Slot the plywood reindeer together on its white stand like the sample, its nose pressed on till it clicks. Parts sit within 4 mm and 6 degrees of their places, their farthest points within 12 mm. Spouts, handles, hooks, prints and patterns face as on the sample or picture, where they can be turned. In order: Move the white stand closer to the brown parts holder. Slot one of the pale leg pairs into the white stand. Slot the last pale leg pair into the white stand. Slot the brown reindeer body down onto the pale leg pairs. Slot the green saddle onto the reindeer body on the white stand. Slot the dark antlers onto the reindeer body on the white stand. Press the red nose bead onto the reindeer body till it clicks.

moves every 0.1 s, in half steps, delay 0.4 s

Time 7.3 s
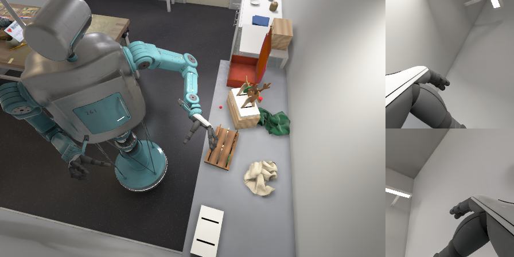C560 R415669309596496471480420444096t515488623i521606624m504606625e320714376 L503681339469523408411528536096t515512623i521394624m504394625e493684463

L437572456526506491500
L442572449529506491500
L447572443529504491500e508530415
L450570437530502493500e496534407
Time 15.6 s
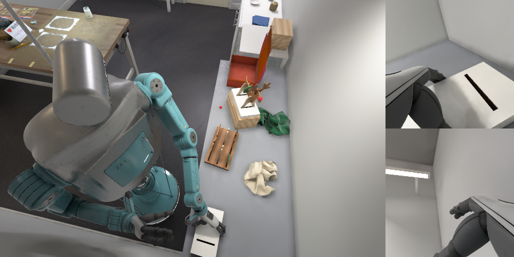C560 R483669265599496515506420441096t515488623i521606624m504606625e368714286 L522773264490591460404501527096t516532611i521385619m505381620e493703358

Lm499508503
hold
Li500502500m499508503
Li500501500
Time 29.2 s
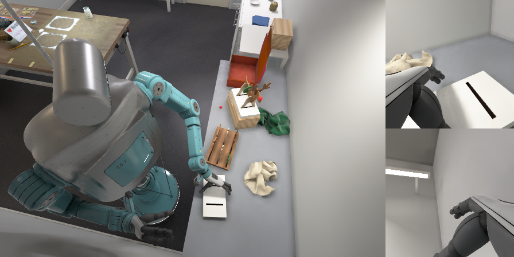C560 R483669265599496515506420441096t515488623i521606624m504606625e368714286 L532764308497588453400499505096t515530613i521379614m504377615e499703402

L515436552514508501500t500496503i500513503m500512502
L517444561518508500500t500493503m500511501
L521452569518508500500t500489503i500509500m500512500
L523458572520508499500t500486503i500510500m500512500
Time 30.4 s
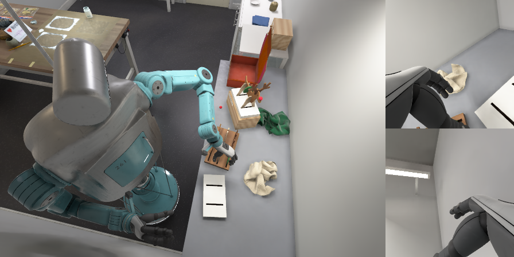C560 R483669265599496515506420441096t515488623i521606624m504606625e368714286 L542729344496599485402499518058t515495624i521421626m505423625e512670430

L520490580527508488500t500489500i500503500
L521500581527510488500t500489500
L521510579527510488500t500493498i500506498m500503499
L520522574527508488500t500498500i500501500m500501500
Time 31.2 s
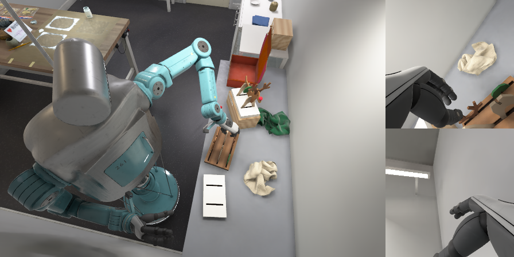C560 R483669265599496515506420441096t515488623i521606624m504606625e368714286 L551723379511597522406504533016t515470624i521440625m505438625e508644442

L503542510t499504502i500495502m500498501
L500526503i500497501
hold
hold
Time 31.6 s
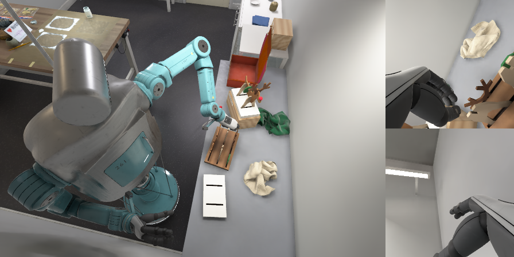C560 R483669265599496515506420441096t515488623i521606624m504606625e368714286 L554732391520592535408506538011t516466623i521441624m504439625e507647442

hold
L501526502501500502500
L501552502t500497500i500503500m500503500
L498562501t500495500i500505500m500505500
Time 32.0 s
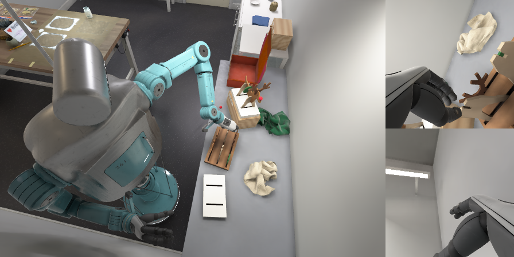C560 R483669265599496515506420441096t515488623i521606624m504606625e368714286 L554737392521591535408506538016t515468624i521438625m504438626e507650441

L498554501t500495500i500505500m500506500
L498532501t500495500i500506500m500506500
Lt500495500i500506500m500506500
Lt500499500i500506500m500503500
Lt501495498i500503498m500502498
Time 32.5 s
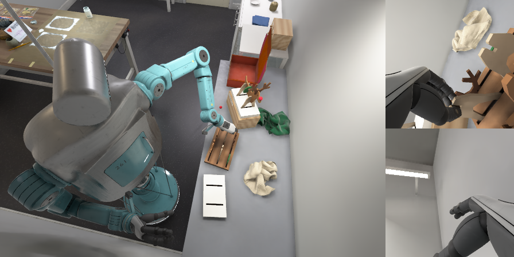C560 R483669265599496515506420441096t515488623i521606624m504606625e368714286 L555747392520591536408505538009t515465624i521441626m504441626e507659440

Lt501488496i499506497m500503498
Lt502481493i499509495m500504497
Lm500505497
Li499511495m500506497
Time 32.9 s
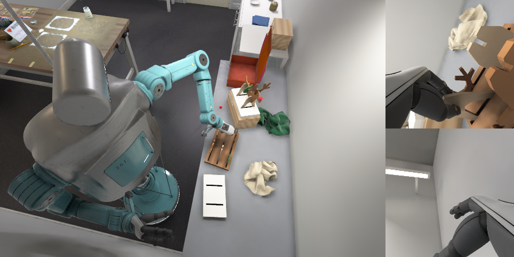C560 R483669265599496515506420441096t515488623i521606624m504606625e368714286 L554749392520591536408505538003t515464625i521446627m504446626e507660439

L502496499
L502476499
L502450499502500499500i500511496
L502424496
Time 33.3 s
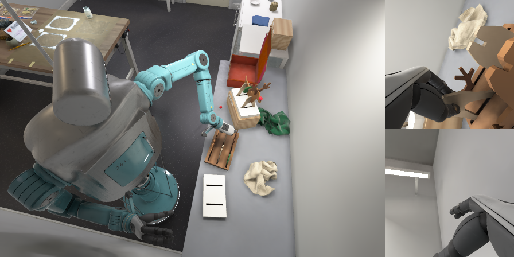C560 R483669265599496515506420441096t515488623i521606624m504606625e368714286 L554750392520591536408505538001t515461624i521446625m504445625e507660439

L502406490502502499500
L506402482505512496500
L507410471509524495500
L509424458513530494500
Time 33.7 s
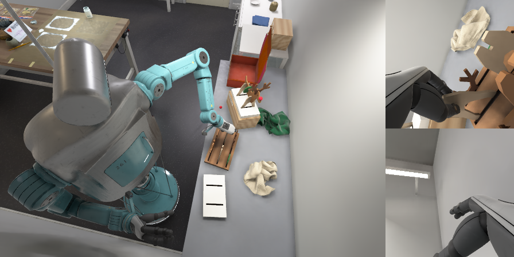C560 R483669265599496515506420441096t515488623i521606624m504606625e368714286 L555742392520591536408505538001t515461624i521446625m504446625e507653441

L512440446515534493500
L510460434516534494500
L507472424515534496500
L503482417513536497500
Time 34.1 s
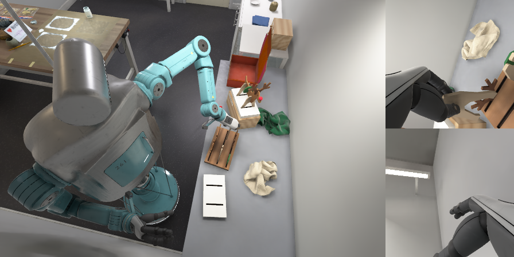C560 R483669265599496515506420441096t515488623i521606624m504606625e368714286 L556722387527589537413506549001t515462624i522446625m504445625e507642442

L499490412512538498500e521562466
L497496409510538502500e525558458
L494500406508538504500e526558450
L487508407505538506500e521554451
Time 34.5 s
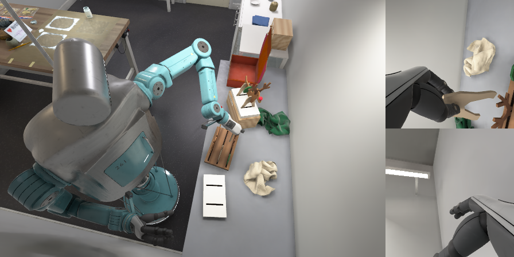C560 R483669265599496515506420441096t515488623i521606624m504606625e368714286 L558714372540583538429502570001t515462624i522446625m504445625e510652439

L480514407504536507500e520546449
L466524416499536508500e514538457
L453534425496536511500
L443544441493536514500
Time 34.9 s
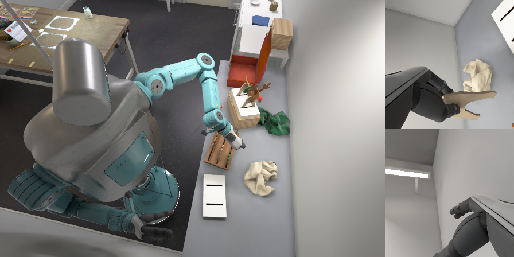C560 R483669265599496515506420441096t515488623i521606624m504606625e368714286 L558713352549581532451496587001t515462624i522446625m504445625e515665429

L438548450489536515500
L437550456486534514500
L440554456486532514500
L450564459488526510500
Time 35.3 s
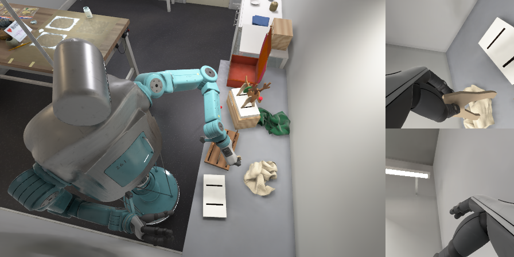C560 R483669265599496515506420441096t515488623i521606624m504606625e368714286 L550719334549585518476494597001t515462624i522446625m504445625e517672421

L461574465491518508500
L475568479
L491554492
L497532500
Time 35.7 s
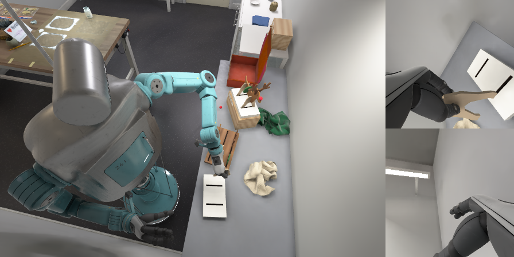C560 R483669265599496515506420441096t515488623i521606624m504606625e368714286 L537731324542591498501502600001t515462624i522446625m504445625e515678419

hold
hold
hold
hold
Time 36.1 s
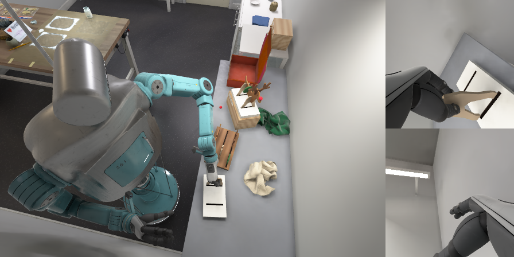C560 R483669265599496515506420441096t515488623i521606624m504606625e368714286 L532744319540591493506505600001t515462624i522446625m504445625e512684417

L502500499498502501500
L502502499497502500500
L500506500497502500500
L499506498
L502506496
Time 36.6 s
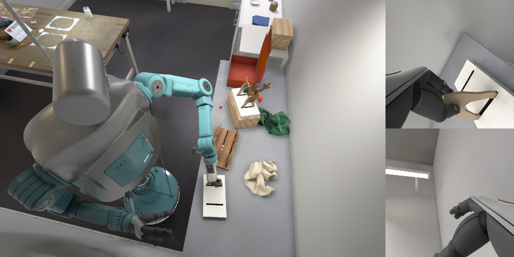C560 R483669265599496515506420441096t515488623i521606624m504606625e368714286 L532745319540591492507505600001t515462624i522446625m504445625e512684417

L502506496
L502506499
L500508500
L498512501
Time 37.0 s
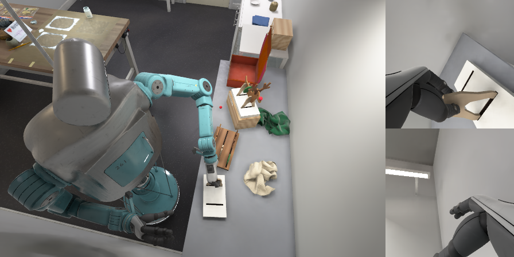C560 R483669265599496515506420441096t515488623i521606624m504606625e368714286 L532746319540591491508506599001t515462624i522446625m504445625e512684417

L500516503
L503518503
L503498500500500500500
hold
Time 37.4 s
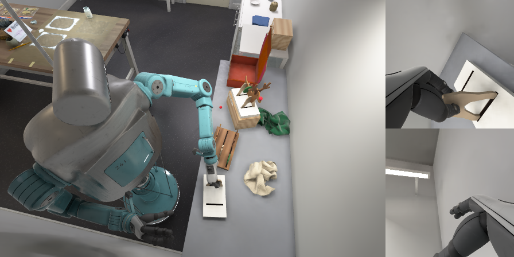C560 R483669265599496515506420441096t515488623i521606624m504606625e368714286 L532747318540591490508507599001t515462624i522446625m504446625e511685416

hold
hold
Li498512495m501506498
hold
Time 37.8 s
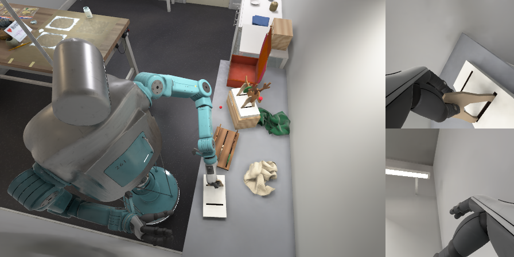C560 R483669265599496515506420441096t515488623i521606624m504606625e368714286 L532747319540591490508507599001t515462624i522446625m504445625e511685416

L501498502
L501494502
L500490500
hold
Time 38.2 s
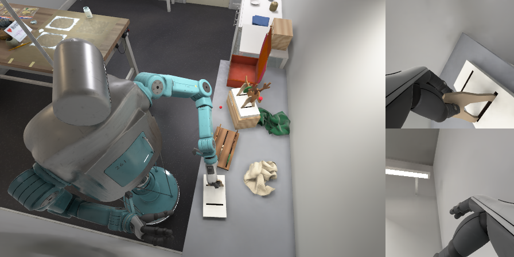C560 R483669265599496515506420441096t515488623i521606624m504606625e368714286 L532747318540591490508507599001t515462624i520446625m504445626e511685416

hold
hold
L500500500501500502500
L500498503501498507500
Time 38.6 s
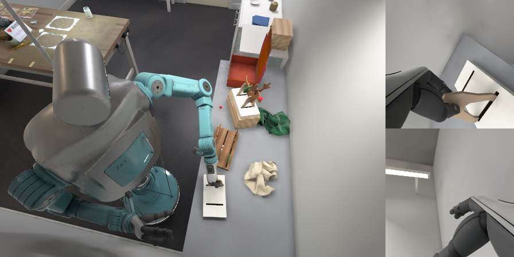C560 R483669265599496515506420441096t515488623i521606624m504606625e368714286 L532746319540591490508507599001t515462624i520446625m504445626e511684417

L500498503499498508500
L501502502499500506500
L502508499
L502508499
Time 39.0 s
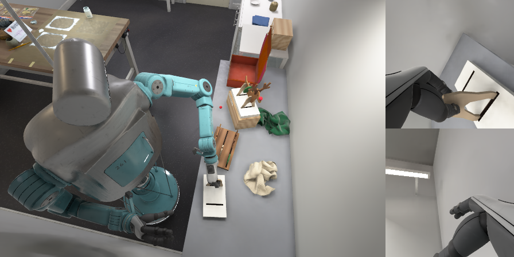C560 R483669265599496515506420441096t515488623i521606624m504606625e368714286 L532745319538592491507507599001t515462624i520446625m504445626e512684417

L502506499
L500508500
L497510500
L498512501
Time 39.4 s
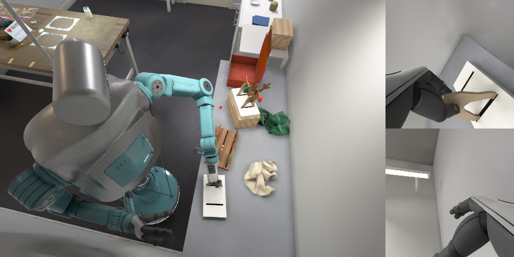C560 R483669265599496515506420441096t515488623i521606624m504606625e368714286 L532746319536593491507507599001t515462624i520446625m504445626e512684416

L498516501
L497518503
L493520504
L496498501
